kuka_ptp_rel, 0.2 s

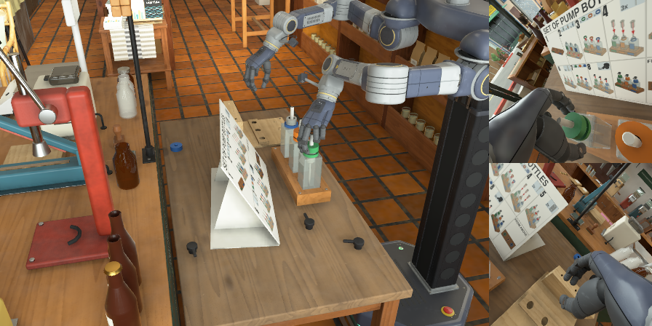R joints 69 96 -91 93 90 -52 11, 543 -316 225, 0 0 -100, 96 26 0, 23, tips 15 28 124, 24 66 125, 7 66 125, -10 40 66, -21 39 59. L joints 10 96 -101 96 67 -102 125, 467 53 173, -3 3 -100, -76 -65 0, 60, tips 15 -9 124, 24 -84 125, 7 -84 125, -10 -40 66, -21 -39 60. Torso joints 597. Base. Camera 907 1217 861, -17 -84 -52, -98 21 -2

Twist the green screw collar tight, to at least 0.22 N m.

R: GRIP(23.1)
L: PTP_REL {A1 -0.23, A2 -0.20, A3 -0.15, A4 -0.19, A5 -0.14, A6 0.07, A7 0.11}
L: GRIP(39.7)
L: SET_thumb({thumb_x 0.0, thumb_y -12.0, thumb_z 0.0})
L: SET_index({index_x 0.0, index_y 12.2, index_z 0.0})
L: SET_middle({middle_x 0.0, middle_y 12.2, middle_z 0.0})
